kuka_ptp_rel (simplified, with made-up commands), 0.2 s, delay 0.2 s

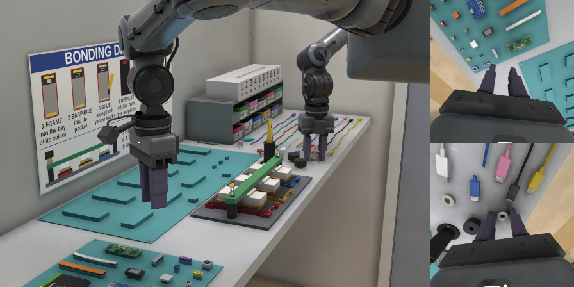R joints 84 76 -125 129 -58 -25 15, 259 -350 5, 0 0 -100, -86 -51 0, 34. L joints 113 72 -130 122 -71 -4 12, 361 380 113, 0 0 -100, 82 -57 0, 30. Torso joints 589. Base. Camera -133 1186 476, 40 -87 -27, -91 -42 0

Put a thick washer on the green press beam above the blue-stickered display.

R: GRIP(16.1)
